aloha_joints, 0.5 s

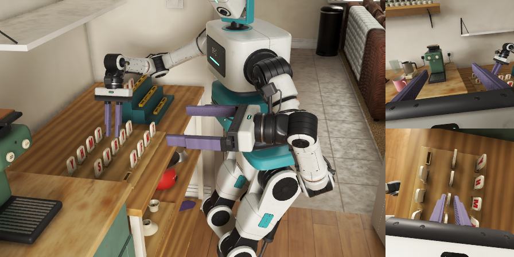R joints 56 32 -51 99 -113 91 -11, 510 -98 94, 16 32 -93, 90 -44 0, 24. L joints -12 39 72 116 -66 83 -32, 363 452 366, 85 -52 -7, -52 -85 5, 128. Torso joints 351. Base. Camera 529 1238 760, -21 -87 -45, -97 25 -3
[-0.205, 0.687, 1.265, 2.021, -1.157, 1.451, -0.550, 1.00, 0.981, 0.560, -0.892, 1.730, -1.964, 1.586, -0.189, 0.19, 0.351, 0.000, 0.000, 0.000]

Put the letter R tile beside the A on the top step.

[-0.205, 0.687, 1.265, 2.021, -1.157, 1.451, -0.550, 1.00, 0.945, 0.565, -0.909, 1.721, -1.991, 1.542, -0.206, 0.19, 0.351, 0.000, 0.000, 0.000]
